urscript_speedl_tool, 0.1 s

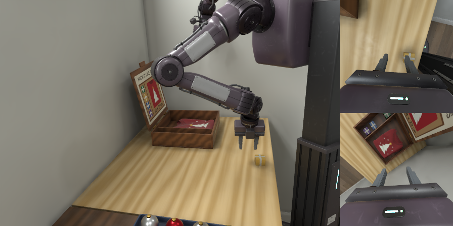R 152 183 1461, -17 98 4, -69 -15 71, 56. L 281 525 1013, 5 96 27, 99 0 -16, 47. Base. Camera 604, -3 33 94, 100 8 0

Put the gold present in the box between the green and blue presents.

speedl(in_tool([0.000, 0.000, 0.000, 0.00, 0.00, 0.00]), a=5) # right
rq_move(125) # right
speedl(in_tool([-0.052, 0.117, 0.025, -0.02, -0.02, -0.03]), a=5) # left
rq_move(147) # left
set_base([0.000, 0.000, 0.00])
